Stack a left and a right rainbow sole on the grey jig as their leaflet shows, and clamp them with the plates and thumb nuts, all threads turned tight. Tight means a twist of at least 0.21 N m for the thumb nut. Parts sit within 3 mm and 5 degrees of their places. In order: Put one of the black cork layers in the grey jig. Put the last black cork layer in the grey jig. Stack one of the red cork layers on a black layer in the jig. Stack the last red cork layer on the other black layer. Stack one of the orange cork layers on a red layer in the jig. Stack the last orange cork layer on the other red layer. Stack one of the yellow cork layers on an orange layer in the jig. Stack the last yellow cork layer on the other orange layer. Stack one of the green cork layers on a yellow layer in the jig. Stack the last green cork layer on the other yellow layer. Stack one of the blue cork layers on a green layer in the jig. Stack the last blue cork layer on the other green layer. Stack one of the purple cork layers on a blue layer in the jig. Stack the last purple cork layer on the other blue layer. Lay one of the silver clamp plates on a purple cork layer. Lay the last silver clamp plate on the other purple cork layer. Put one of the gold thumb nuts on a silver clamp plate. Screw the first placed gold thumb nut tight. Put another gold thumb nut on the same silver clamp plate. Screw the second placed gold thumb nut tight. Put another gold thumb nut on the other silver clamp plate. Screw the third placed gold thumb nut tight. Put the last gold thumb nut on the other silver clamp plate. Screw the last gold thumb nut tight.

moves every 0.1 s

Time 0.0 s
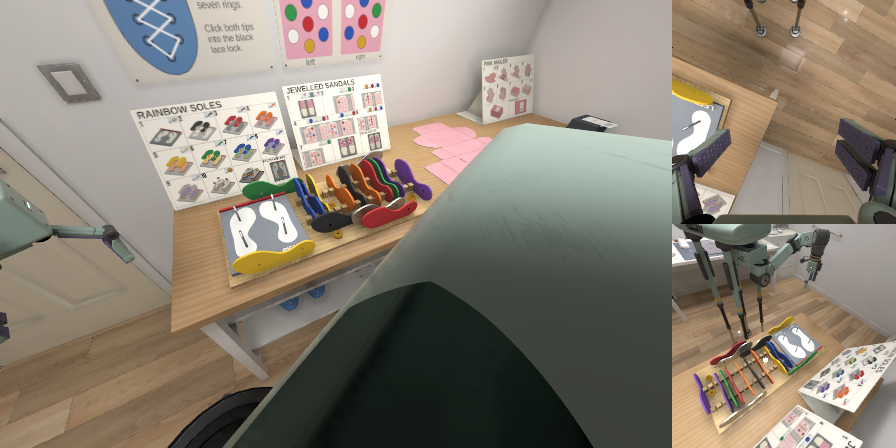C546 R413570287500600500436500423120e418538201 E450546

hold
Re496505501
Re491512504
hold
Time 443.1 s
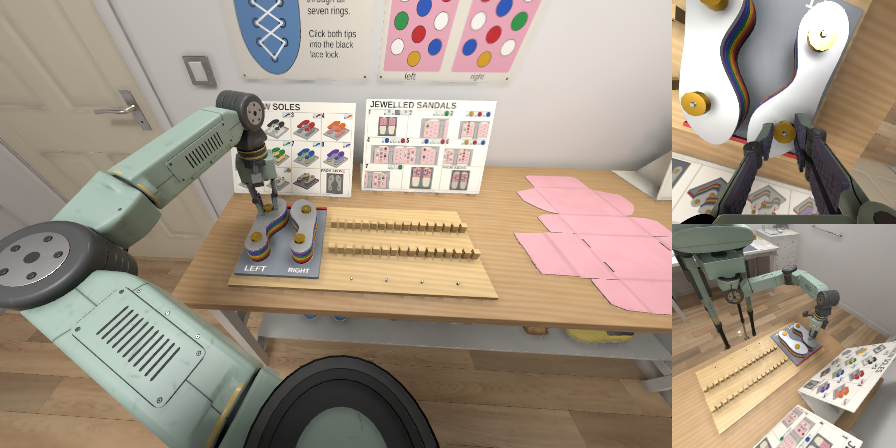C545 R453602370500600500403500475026e423558286 E503545

hold
hold
R500500501500506501500
R500500501500510501500
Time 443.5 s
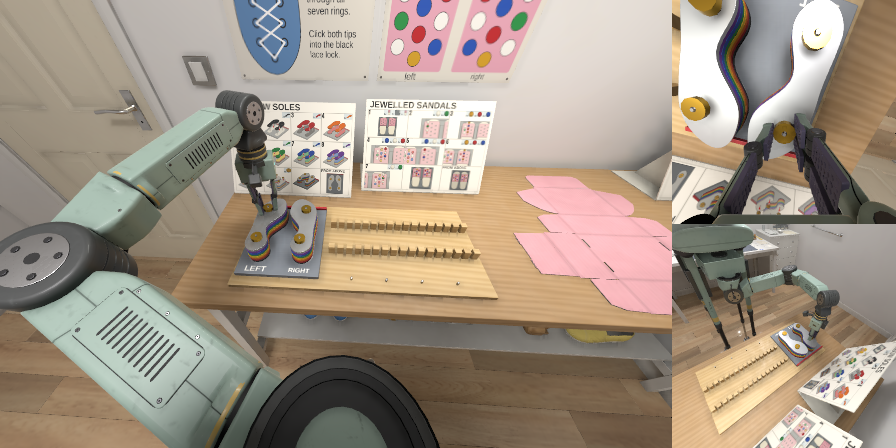C545 R453602370500600500402500480025e423558286 E503545

R500500501500507500500
hold
R500500501501501500500
hold
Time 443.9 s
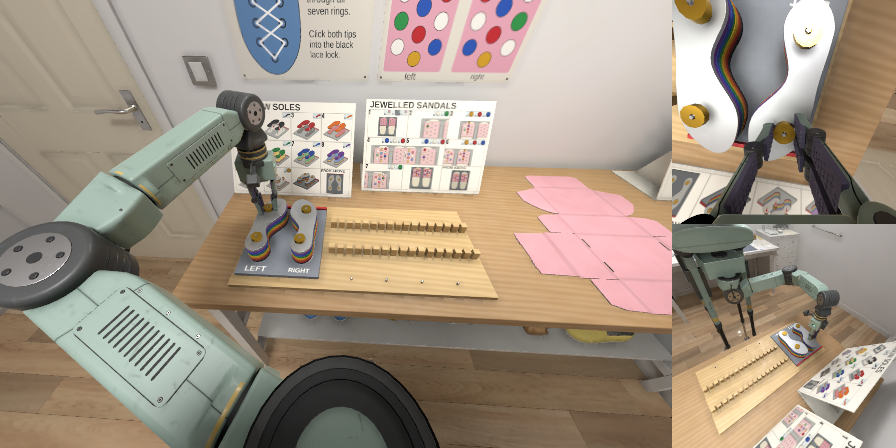C545 R453602370500600499401500485025e423558286 E503545

hold
R500500501500501500515
hold
hold
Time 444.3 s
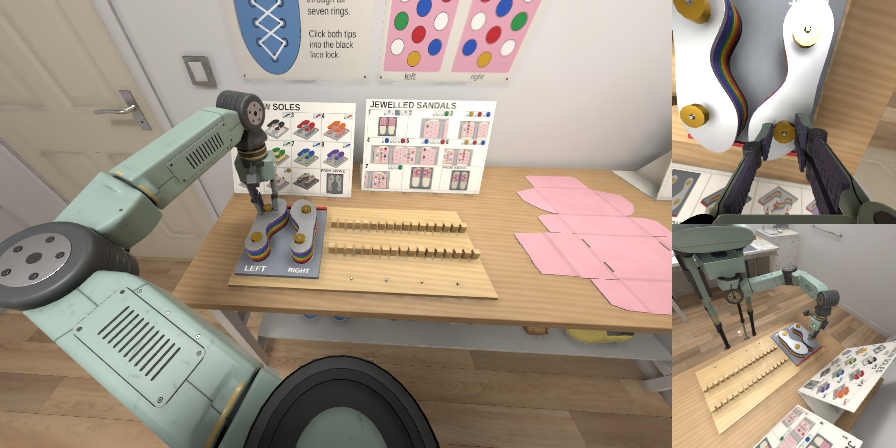C545 R453602370500600500401500486030e423558287 E503545

hold
hold
hold
hold
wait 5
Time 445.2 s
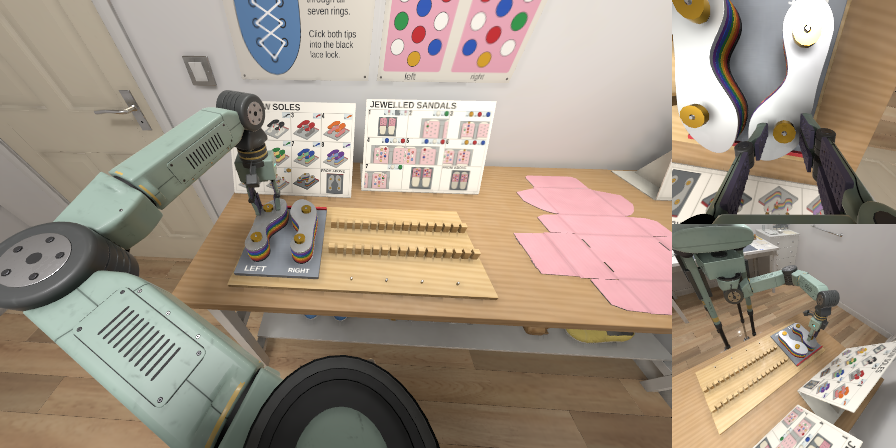C545 R453602370500600500401500486040e423558286 E503545

R500491500
R500479499500500500520
R500464491
R499456481
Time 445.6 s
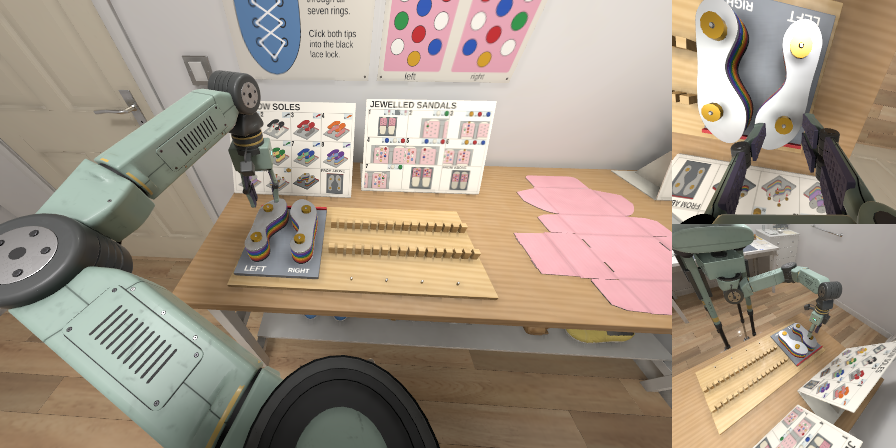C545 R453594368500600500401500486046e424554286 E503545

R498459469
R498466462
R498477468
R499486479e498490482
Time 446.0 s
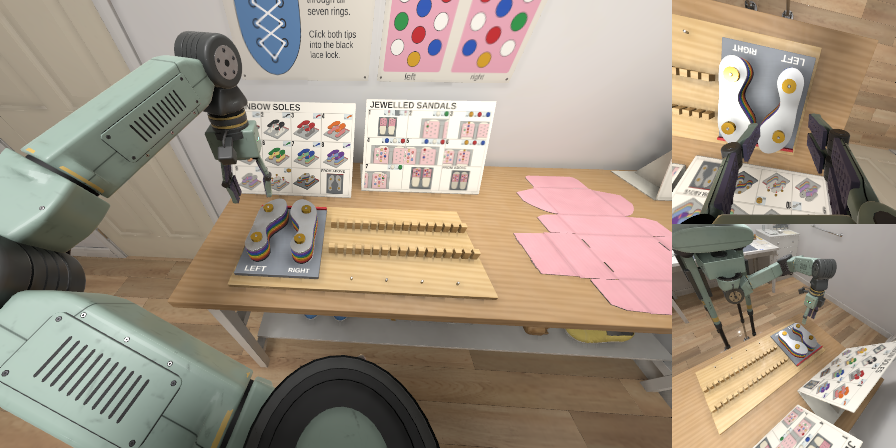C545 R452578354500600501401500486060e422548275 E503545

R499494490e499495490
hold
R500500500
hold
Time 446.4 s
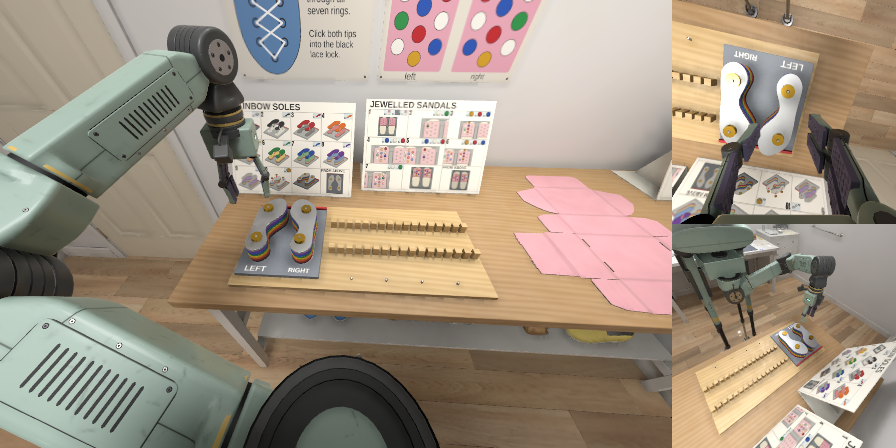C545 R452577352500600500401500486060e422546273 E503545

hold
hold
hold
hold
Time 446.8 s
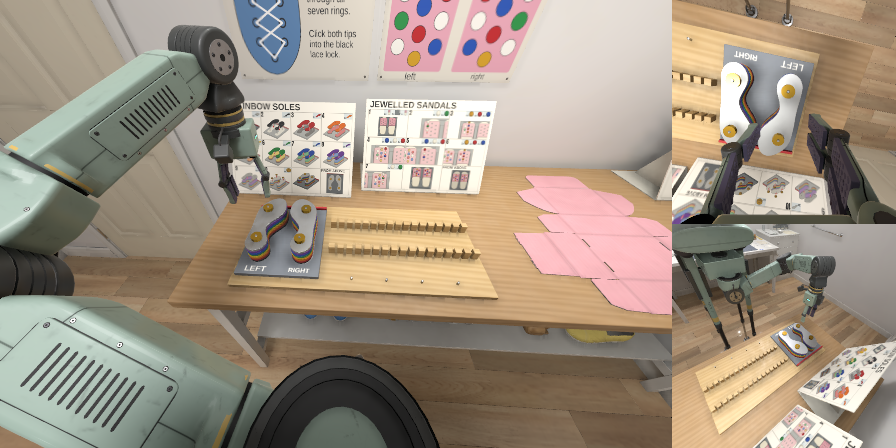C545 R452577352500600500401500486060e422546273 E503545

hold
hold
hold
hold
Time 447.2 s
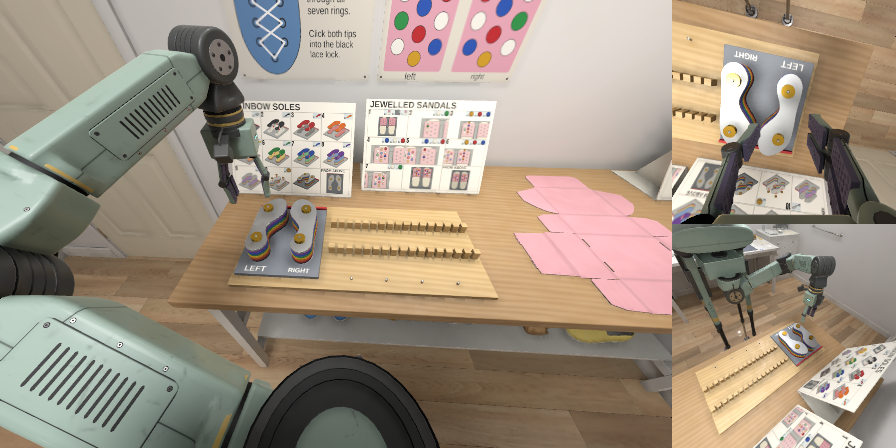C545 R452577352500600500401500486060e422546273 E503545

done
